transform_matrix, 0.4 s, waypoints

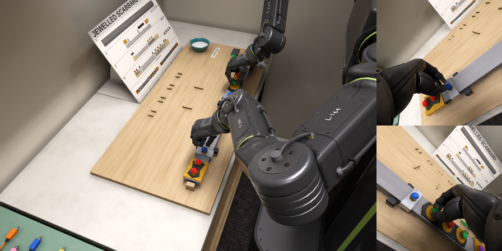R 421 -104 76, 1 0 -100, 100 1 1, 8, tips 12 28 105, 20 48 105, 5 50 106, -8 34 55, -18 33 50. L 419 227 93, 0 0 -100, -100 -1 0, 4, tips 13 -31 105, 20 -47 106, 6 -48 105, -8 -34 56, -18 -32 50. Base. Camera 237 763 744, 28 -64 -71, -93 -37 -3
right matrix: -0.014 1.000 0.009 0.421 1.000 0.014 -0.002 -0.104 -0.002 0.009 -1.000 0.076; gripper: 0.008; thumb: 0.012 0.028 0.105; index: 0.020 0.048 0.105; middle: 0.005 0.050 0.106; ring: -0.008 0.034 0.055; little: -0.018 0.033 0.050
left matrix: 0.009 -1.000 -0.003 0.419 -1.000 -0.009 -0.004 0.227 0.004 0.003 -1.000 0.093; gripper: 0.004; thumb: 0.013 -0.031 0.105; index: 0.020 -0.047 0.106; middle: 0.006 -0.048 0.105; ring: -0.008 -0.034 0.056; little: -0.018 -0.032 0.050
base: 0.000 0.000 0.000

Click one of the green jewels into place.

right matrix: -0.013 1.000 0.005 0.421 1.000 0.013 -0.002 -0.131 -0.002 0.005 -1.000 0.091; gripper: 0.002; thumb: 0.013 0.032 0.104; middle: 0.005 0.046 0.105; ring: -0.009 0.034 0.056; little: -0.018 0.033 0.051
left matrix: 0.009 -1.000 -0.004 0.421 -1.000 -0.009 -0.003 0.227 0.003 0.004 -1.000 0.093; gripper: 0.003; index: 0.021 -0.047 0.105
